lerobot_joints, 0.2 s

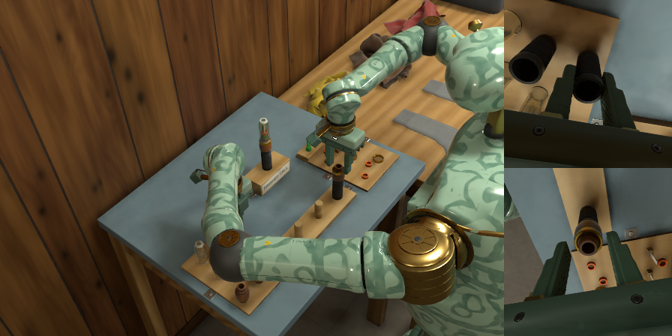R joints 98 29 -98 110 -121 99 -39, 419 -89 122, 0 0 -100, 100 0 0, 40. L joints 85 30 -89 79 112 -101 80, 545 176 61, 0 0 -100, -2 -100 0, 27. Torso joints 351. Base. Camera -116 784 1097, 50 -52 -69, -77 -63 -8
{"right_j1.pos": 98.5, "right_j2.pos": 28.7, "right_j3.pos": -98.4, "right_j4.pos": 110.3, "right_j5.pos": -121.3, "right_j6.pos": 99.4, "right_j7.pos": -39.2, "right_grip.pos": 36, "left_j1.pos": 84.8, "left_j2.pos": 30.4, "left_j3.pos": -88.9, "left_j4.pos": 79.4, "left_j5.pos": 112.3, "left_j6.pos": -100.7, "left_j7.pos": 79.6, "left_grip.pos": 25, "t1.pos": 350.8, "forward.pos": 0.0, "left.pos": 0.0, "turn_left.pos": 0.0}

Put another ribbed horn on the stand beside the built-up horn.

{"right_j1.pos": 101.9, "right_j2.pos": 29.9, "right_j3.pos": -97.6, "right_j4.pos": 107.6, "right_j5.pos": -118.2, "right_j6.pos": 101.4, "right_j7.pos": -44.4, "right_grip.pos": 36, "left_j1.pos": 87.4, "left_j2.pos": 29.3, "left_j3.pos": -90.1, "left_j4.pos": 84.7, "left_j5.pos": 114.9, "left_j6.pos": -102.5, "left_j7.pos": 86.8, "left_grip.pos": 0, "t1.pos": 350.9, "forward.pos": 0.0, "left.pos": -0.2, "turn_left.pos": 0.0}
